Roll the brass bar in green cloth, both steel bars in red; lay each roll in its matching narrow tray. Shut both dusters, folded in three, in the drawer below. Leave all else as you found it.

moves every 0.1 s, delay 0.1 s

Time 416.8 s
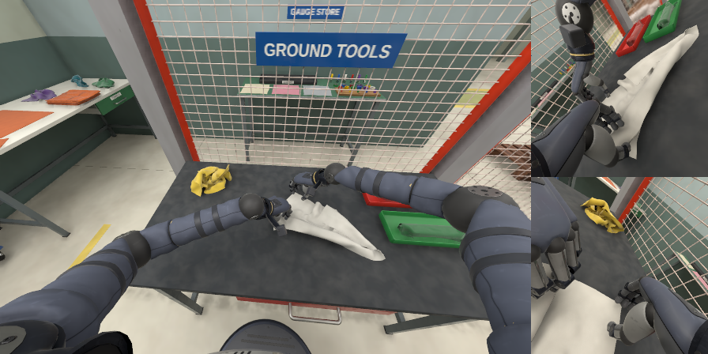C546 R534648371498600502430497572035t516522624i521571625m504571625r488571622l473574609e599569297 L513648339505600505425508434033t515476624i521429625m504428625r487429621l473428609e417607293 E505545

R500505501 L501508500498500502500r500502500l500502500
R500506500 L500507501498500502500t500495500i500502500m500502500r500505500l500505500
R500505500 L500505500t501492498i500504499m500503499r500505500
R500503500 L500504500499500501500t500494499i500503500m500502500r500504500l500504500
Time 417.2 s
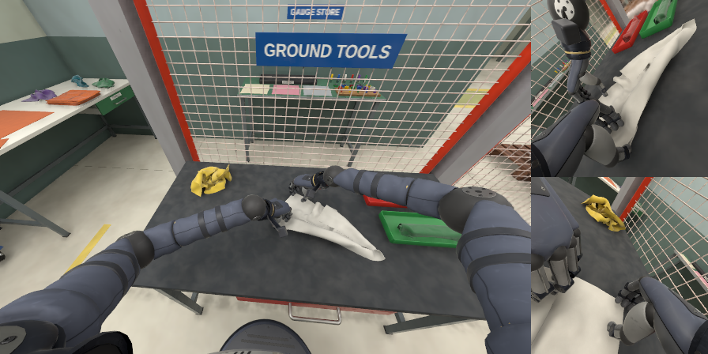C546 R534651371498600502430497572035t516522624i521571625m504571625r488571622l473574609e598570297 L513651339503600503425504434030t515475624i521430625m504430625r488432621l472430609e418607293 E505545

R500502499 Lt500498500m500502500r500503500l500503500
Rt499501500 Lt500501500
Lt500502501r500502500l500502500
Lm500501500r500502500l500502500
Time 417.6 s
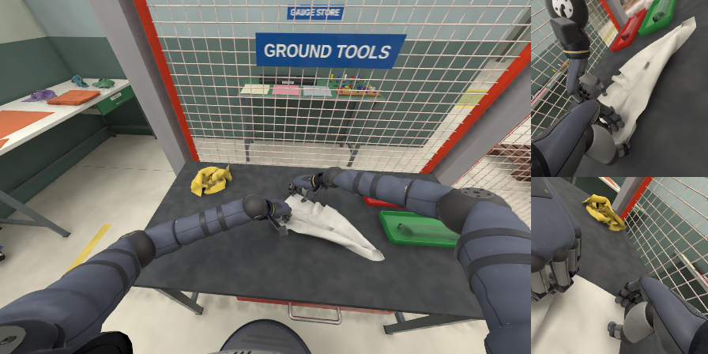C546 R534651371498600502430497572034t515522624i521571625m504571625r488571622l473574609e598570297 L514652339502600502425503434024t516472623i521433625m504432625r488436621l472434609e419607294 E505545

Rt500504500i500496500m500496500r500496500l500496500 Lt500499500i500502500m500501500
Ri500495500m500495500r500495500l500495500 Lt501488497i500507499m500504499
R501502500 Lt502476491i500514496m500508497r500501500l500501500
R502502499t500504500i500495500m500495500r500495500l500495500 Lt503469487i499517494m500510496r500501500l500501500
Ri500495500m500495500r500495500l500495500 Li499514495m500508497r500503500l500502500
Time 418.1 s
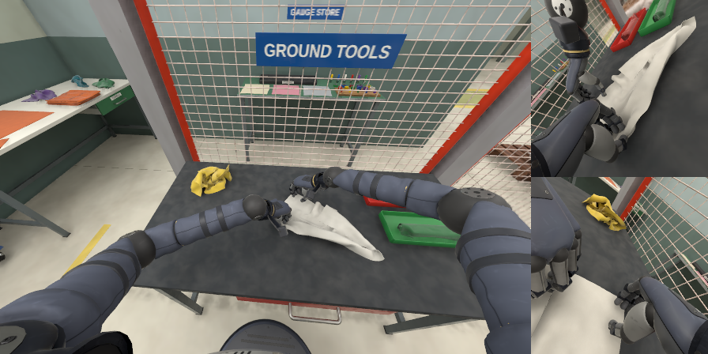C546 R535651371498600502430497572026t515525624i521567625m504567625r488567622l473569609e598570297 L514652339502600502425503434002t517457619i521441623m504438623r488438621l472436609e419607294 E505545

R502502499t500503500i500495500m500495500r500495500l500495500 Lt502485493m500506499l500503500
R502502499t500503500i500495500m500495500r500495500l500495500 Lt502488495i500513495r500503500l500503500
R502502498t500503500i500495500m500495500r500495500l500495500 Li500513495m500505499r500503500l500504500
Rt500503500i500495500m500495500r500495500l500495500 L499501500t502488495i500514495m500505499r500504500
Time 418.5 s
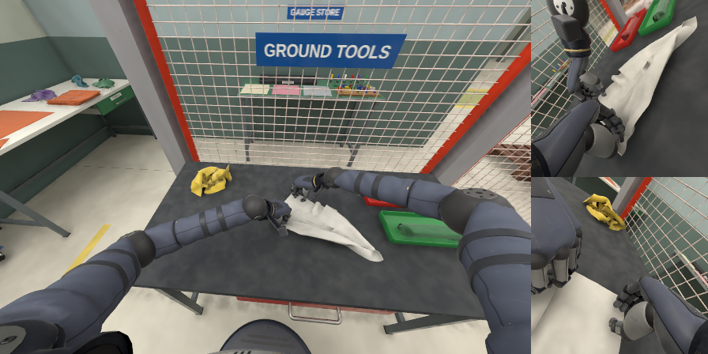C546 R535651370498600502430497572015t515530624i521560625m504560625r488560622l473562609e599570296 L514652339503600502425503434000t517448617i521442623m504444623r488441621l472440609e419607294 E505545

R501501499t500503500i500495500m500495500r500495500l500494500 Lt501488494i499515495m500505499l501503500
R501501499t500503500i500495500m500495500r500495500l500494500 Lt502487493i499516494m500505499r500503500l501503500
R501502499t500504500i500495500m500495500r500495500l500494500 Lt502488494i499517494r500502500l500503500
R501501499i500494500m500495500r500495500l500494500 Lt503487493m501503499r500502500
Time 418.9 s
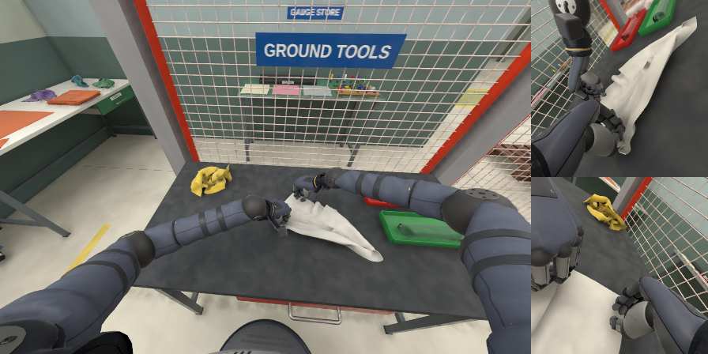C546 R536651370498600503430497572007t515532624i521555626m504555625r488554622l472556609e599570296 L513652339503600502425503434000t516447617i520442624m504448622r488445621l473443609e418607294 E505545

R502501498t500504500i500494499m500495500r500495500l500494500 Lm501503499r500502500l500502500
Rt500504501i500494499m500495500r500495500 Lt503485493i500518493m501504499r500502500l500502500
Rt500504501m500495500 Lm500504499
Rt500505500 Lt503485492r500502500
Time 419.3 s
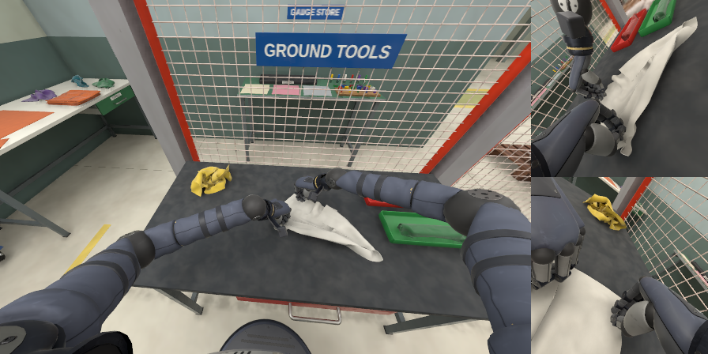C546 R536651369498600503430497572000t515536625i521548625m504548626r488548622l472549610e600570296 L513652339503600502425503434000t517447618i523443625m505449623r488448621l472446609e418607294 E505545

Rt500507500 Lt502484491i497518492m500505498l500502500
Rt500508499 Li496518492r500502500
Rt500509499
Li495516493m500505498
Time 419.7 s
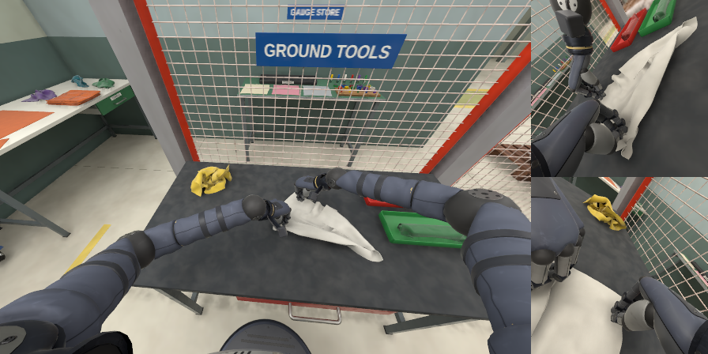C546 R536651369498600502430497572000t514539626i521548625m504547626r488547622l472549610e600570296 L513652339503600502425503434000t516446618i524446624m504449623r488449621l472447609e418607294 E505545

Rt502515495i499493498m500497498
Rt503528488i498486494m501493496 L499501500t500511507i498503501m500501502r500503500l500503500
R500500500t505538479i498480490m501490494 L499499500m500501502
R500496500 L499496501t500509506i499505500m500502502
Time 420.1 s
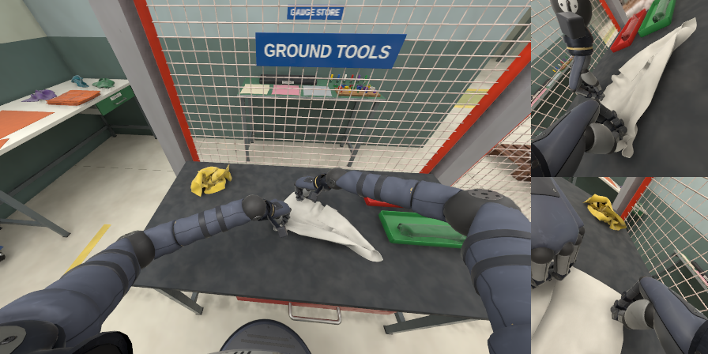C546 R536651369498600502430497572000t515544624i524548625m504547626r488547622l472549610e600570296 L513651338503600502425503434000t515448620i522444626m504450624r488451621l472449609e418607294 E505545

R500491500t505531482 L500493501500501501500t500504503i499509498m500503500
R500488500 L499489500500502500500t500501500m500501499
R501487499500501500500 L498486500500503500500t502488494i498516494m501505497
R501486497500503501500 L497485501500504500500t504476487i497523490m501509495
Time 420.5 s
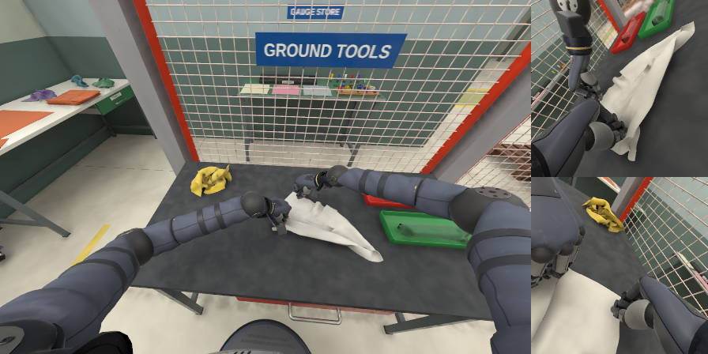C546 R536647369498600502431497572000t515547623i522550626m507548626r488547622l472549610e602567295 L513647338502600502423503436000t515450622i522445627m504451625r488453621l472451609e417605295 E505545

R502485497501503501500t500498500i499499499m497502499r500504500l500504500 L496485502500505500500t504472484i496525488m501510494
R502491498e505491498 L497491502i497524489
Rt500501499i499497499 Lt506475485m503509495
Rt502514494i499490496m499497498 L500500500t502509503i499503499m502498500r500496500l501496500
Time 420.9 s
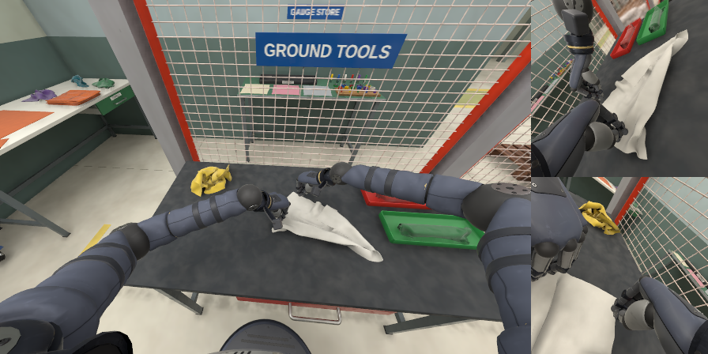C546 R537642368497600504433495574000t514546623i522552626m504549625r488550622l473552609e604564294 L512643339502600502420503439000t513445621i522448626m502452625r488453621l472451609e416603296 E505545

Rt502510496i499492497m500498499 Lt502506502i499504499m501499500
Rt501501499i500497499m500501500 Lt500502499i499507498m498501499l500497500
Rt501497501i500499500m500502501 Lt500502499i499508498m499500500
Rt500497500 Lt499507501i500504499m499499501
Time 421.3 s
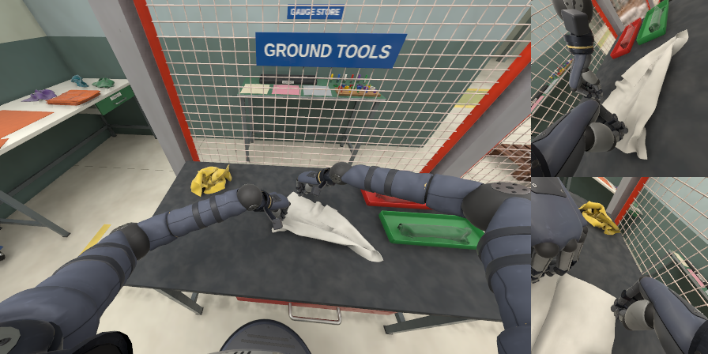C546 R537643368497600503433496574000t514547622i523552626m503550625r488551622l473553610e604564294 L512643339502600502420503439000t514447621i523447627m504452625r488449621l473447609e416603296 E505545

Lt499509502i500501500m500497502
Lt499507501m500497501
hold
Lt498505501m499497501
Lt498505501
hold
Lt498506501i501500500
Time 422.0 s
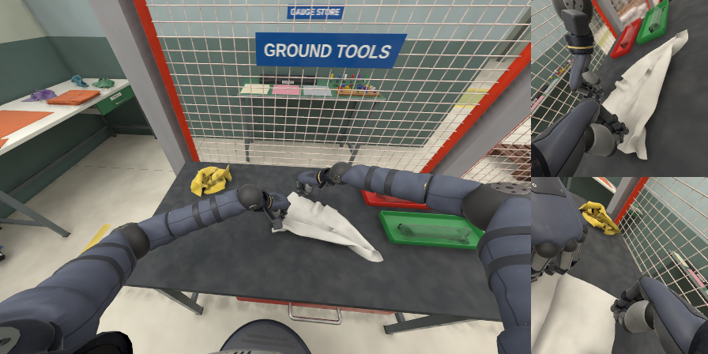C546 R537643368497600503433496574000t513545622i523551626m503551626r488551622l473553610e604564294 L512643339502600502420503439000t514451619i524449626m503453624r488449621l472447609e416603296 E505545

Lt497506501
Li501499500
hold
Lt497505501
Lt497505501i501497501
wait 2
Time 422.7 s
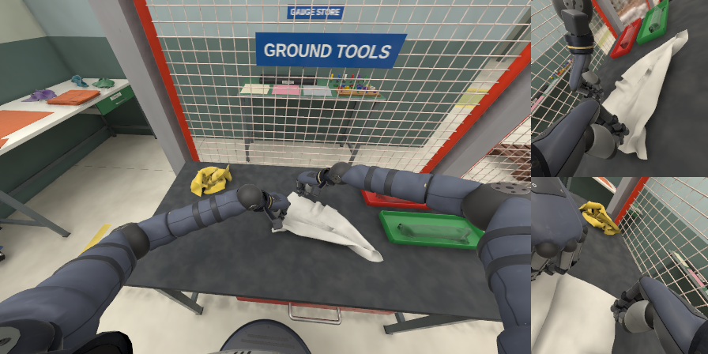C546 R537643368497600503433496574000t513545622i523551626m503551626r488551622l473553610e604564294 L512643339502600502420503439000t514452618i524450626m503453624r488449621l472447609e416603296 E505545

hold
Ri500499500
hold
Ri500500499 Lt496504501
Rt500500499
hold
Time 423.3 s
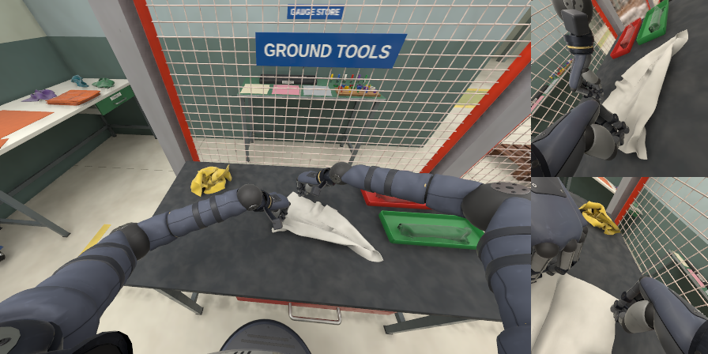C546 R537643368497600503433496574000t513544622i523550626m503551626r488551622l473553610e604564294 L512643339502600502420503439000t514453618i525447627m503452624r488449621l472447609e416603296 E505545

Rt500500499i501504501 Ll500499500
R500500500t500491501i502512503m499509501r499509501l498508501 L500500499501500499500t496514503i500493501m499489503r499491502l498491502
R500501501500499500500t500475502i501526503m498524503r499521501l498518502 L500500499502499498500t496529504i500478503m498476504r499479502l498479502
R499502501500498500500t501467501i501532501m500528501r500525501l499527500 L500500499503499497500t496536502i501474502m499467503r500475501l500475501
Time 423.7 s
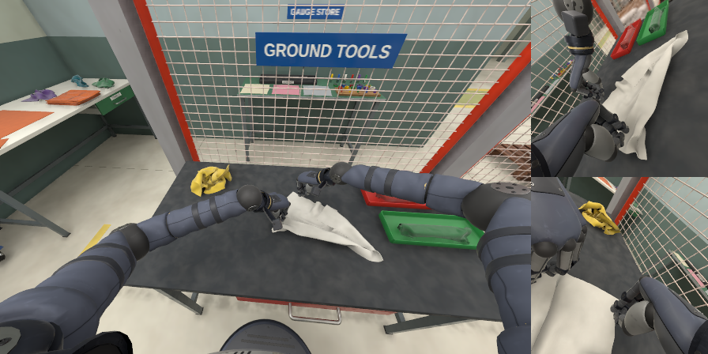C546 R537643368497600503433496574000t512540622i523553626m503555626r487555622l472557610e604564294 L512643339503600503421504439000t512460620i525445627m502446626r487445622l471442610e416603296 E505545

R499502501500497500500i501526499m501519499r500523499 L500500499503499496500t500527501i499474501m500479500r501477499l501481499
R499501501i499516498m502512497 L500499499503499496500t501514500i498484499m502489498l501490499
R500501501500498499500t501495500i498507498r500507499l502507499 L500499498503499496500t502504501i498490498m502495498l501493498
R500502501500498499500t501499501i498502499 L500499498503499496500t502500501i498497497m501497498l501495499
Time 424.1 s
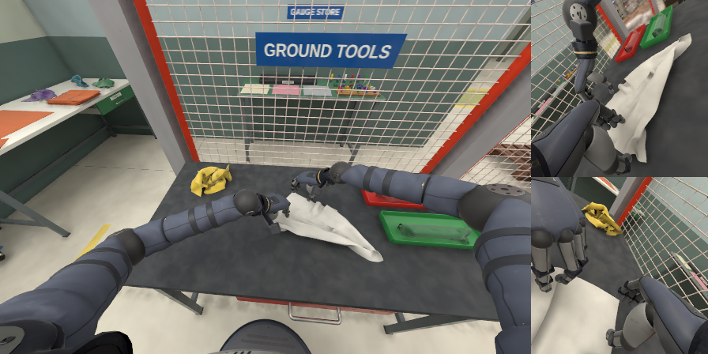C546 R537643368497600503430496571057t513510623i523583627m503580626r487581622l471581610e603565294 L512643339509599507422512438055t511491622i523422629m503420627r488419622l471420610e414605293 E505545

R500502501500498500500 L500499499503499496500t502499501i499497497m501498499
R500502501499498500500t501501500i499499499 L500500499503499496500
R500503502499498500500 L500500499503499496500
R499502502500497500500t500501500 L500500498503499496500t501499501i499500499
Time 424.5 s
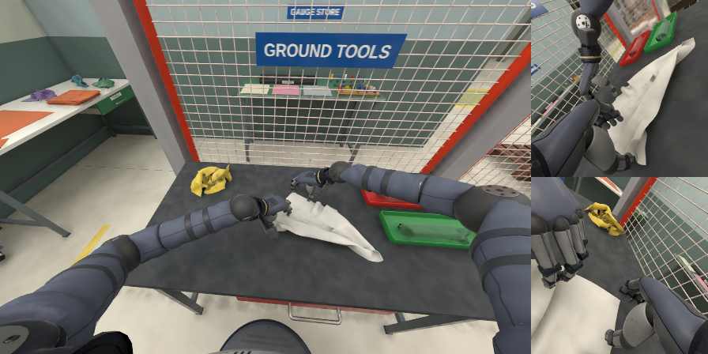C546 R537644369498600502428497569058t514510624i522583626m504583625r487583622l473585609e602566295 L512642338515598512424519438057t513490623i522417627m504418626r488418622l472415609e411607290 E505545

R499502501t500501501m500499500 L500500498504499496500
R500502501500498500500 L500500499504499496500
R499502501500498500500 L500500499503499496500t501499501
R499502501500498499500 L500500499503499496500
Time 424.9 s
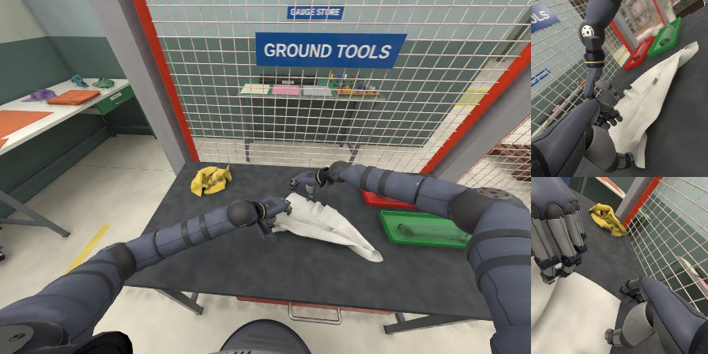C546 R537645370497600502425497566056t515511625i521583625m504582625r487583622l473585609e601568295 L512642338521596518426527438056t514489624i521418626m504418626r488418622l472415609e410609286 E505545

R500502501500498499500 L500500499503499496500
R500501501500498500500 L500500499502499497500t501500500
R500501501 L501500499502499498500
L501499499
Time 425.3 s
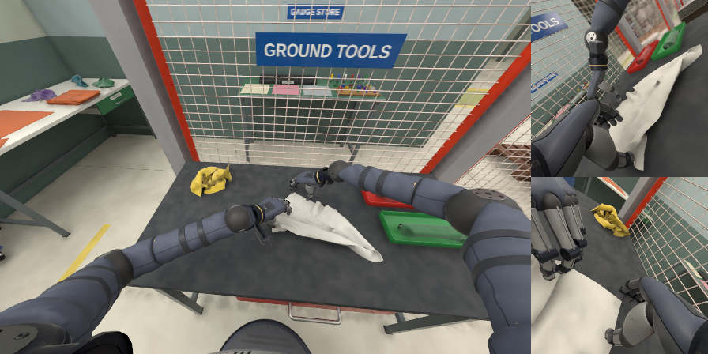C546 R536646370498600502423497564056t515511625i521583625m504582625r487583622l473585609e600570295 L513642338525594522429534438056t515489625i521418626m504418626r488418622l472415609e409612282 E505545

hold
hold
L500501500
R500502500 L500503500
R500504500 L499505500
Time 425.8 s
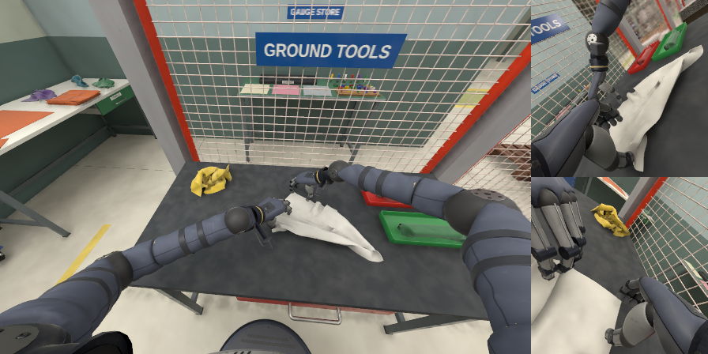C546 R536646370498600502423497564056t515511625i521583625m504582625r487583622l473585609e600570295 L513642338526594523429534438056t515489625i521418626m504418626r488418622l472415609e409612282 E505545

R500505500 L499507501
R500505500 L499509501
R499506499 L500508500
R499506499 L500507500
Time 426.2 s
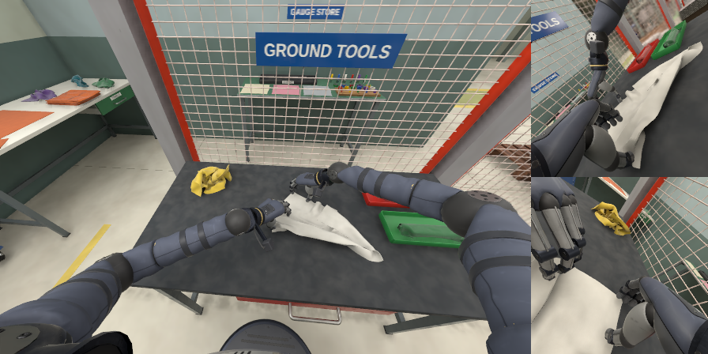C546 R536649370498600502423497564056t515511625i521583625m504582625r487583622l473585609e599572295 L513646338525594523429534438056t515489625i521418626m504418626r488418622l472415609e409613281 E505545

R500505500 L500506500
R500504500 L500505500
R500504500 L500504500
R500503500 L500503500
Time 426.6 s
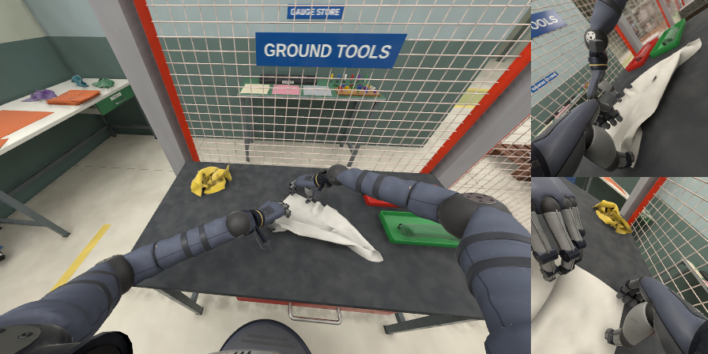C546 R536651370498600502423497564056t515511625i521583625m504582625r487583622l473585609e599573295 L513648338526594522429534438056t515489625i521418626m504418626r488418622l472415609e409614280 E505545

hold
Rt501501500 L500502500
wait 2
Rt500508500i500492500m500491500r500491500l500493500
R501502499t500501500i500499500m500499500r500494500l500494500
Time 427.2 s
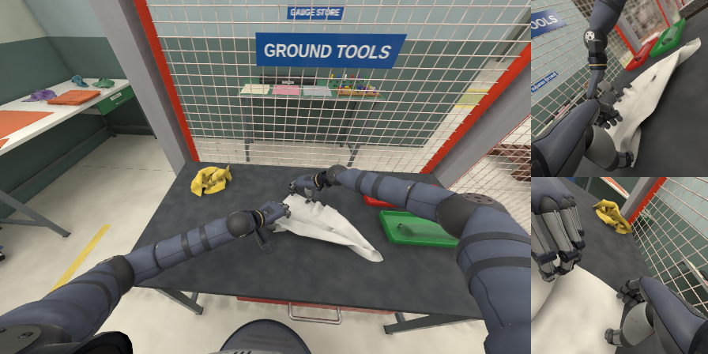C546 R536651371498600502423497564056t515511625i521583625m504582625r487583622l473585609e598573296 L513648338525594523429534438055t514488625i521418626m504418626r488418622l472415609e409614281 E505545

R502502498t501506500i500497500m500499500r500495500l500494500
Rt501504500i500495500m500495500r500496500 Lt501502500
R502503499t500504500i500495500m500495500r500495500l500497500
R502503499t500504500i500495500m500494500l500497500
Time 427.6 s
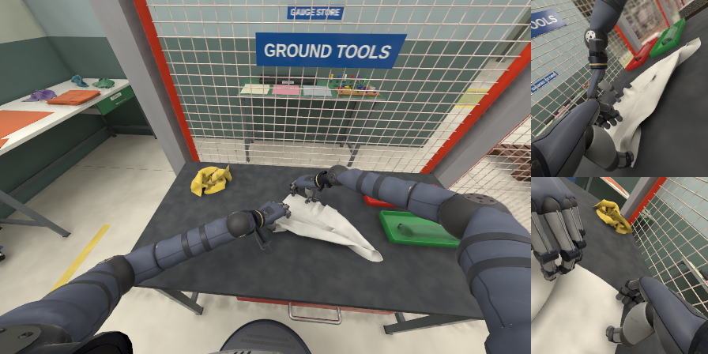C546 R537651370498600502423497564046t515516625i521576626m504576626r487575622l473578610e599573295 L513648338525594522429534438055t514488624i521418626m504418626r488418622l472415609e409614281 E505545

R502502498t500505500i500496500m500497500l500497500
Rt500505500
R501503499t500501500i500499500r500498500l499496500 Lt502502500
R501503499t501506499i500497499m500497499r500494500l499493500
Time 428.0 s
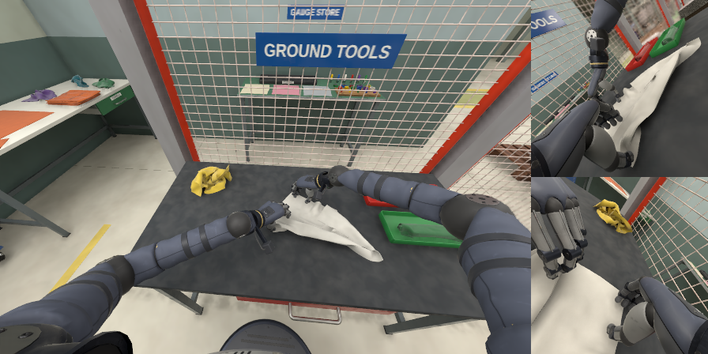C546 R537651370498600502423497564038t515519625i521572626m504572626r487572622l473575610e600573295 L513648338525594523429534438055t514488624i521418626m504418626r488418622l472415609e409614281 E505545

Rt500503500i500499500m500499500r500501500l500500499
R501502499t501505500i500497500m500499500r500496500l500496500
Rt500501500i500501500m500501500r500504500l500504500 Lt501502500
Ri500501500
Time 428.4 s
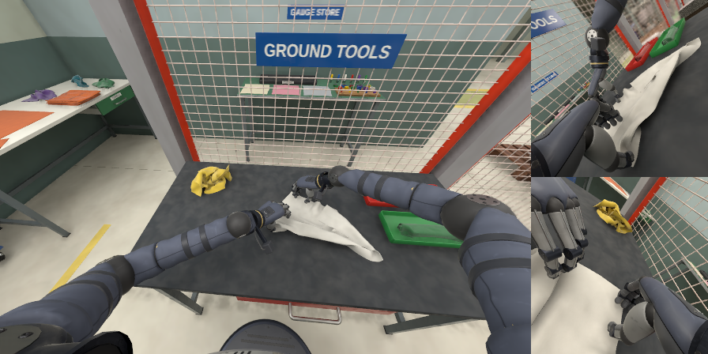C546 R538651369498600502423497564032t515523624i521570625m504571625r487568622l472571609e600573295 L513648338525594523429534438056t515488624i521418626m504418626r488418622l472415609e409614281 E505545

hold
R501502501
R502502502 Lt501503500
R503502502
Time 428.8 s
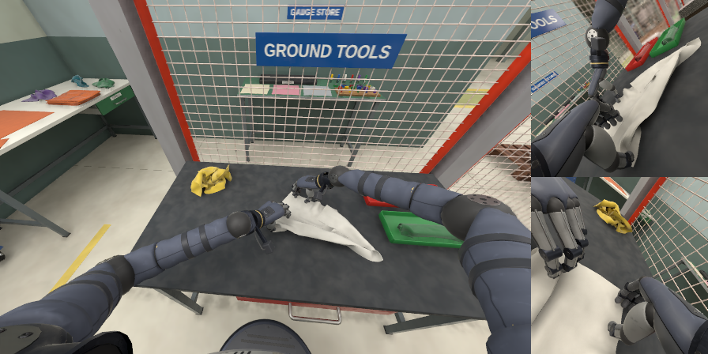C546 R538651370498600502423497564033t515523624i521571625m504571625r487572622l472574609e600573295 L513648338525594523429534438056t515488624i521418626m504418626r488418622l472415609e409614281 E505545

R504502503t500499500
R504502504t500499501
R504502504
R504502503t499499501
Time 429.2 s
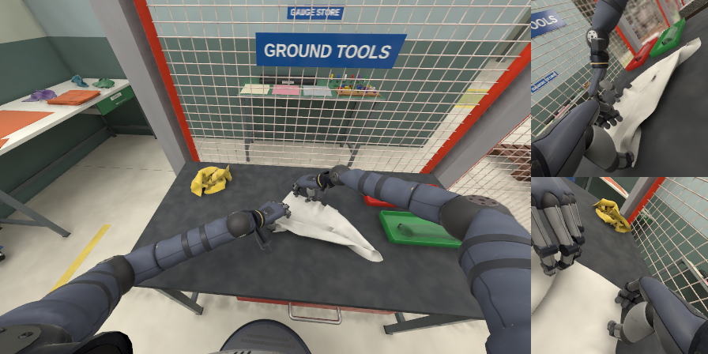C546 R539651371498600502423497564033t516523624i521571625m504571625r487572622l472574609e599574295 L513648338526594523429534438056t515489624i521418626m504418626r488418622l472415609e409614281 E505545

R504502503
R504503503t498498500
R503503503
R503503503
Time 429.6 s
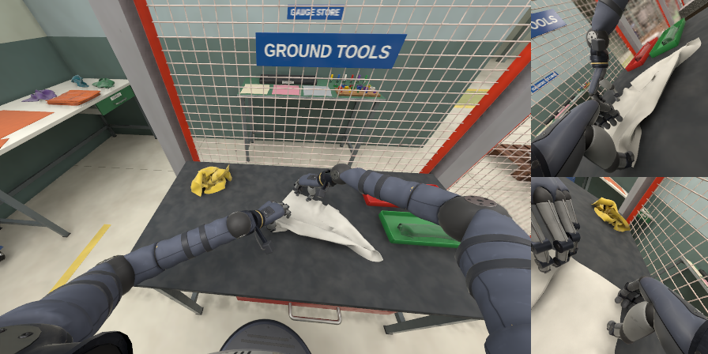C546 R540651372498600502423497564033t516523625i521571625m504571625r487572622l472574609e599574295 L513648338526594523429534438056t515489624i521418626m504418626r488418622l472415609e409614281 E505545

Rt498498500
R502503501
Rt498499500
hold
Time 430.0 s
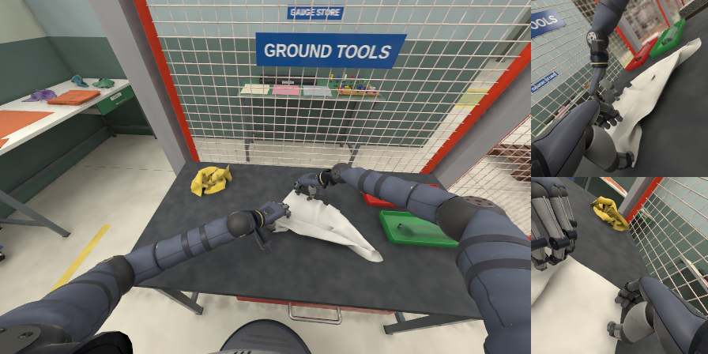C546 R541651373498600502423497564034t515522625i521571625m504571625r487572622l472574609e599575295 L513648338526594523429534438056t515489624i521418626m504418626r488418622l472415609e409614281 E505545

hold
Rt498499500
L500502501499500501500
L501503501496500504500
R501503500499499500500 L502504502494500506500
L502504502493500508500
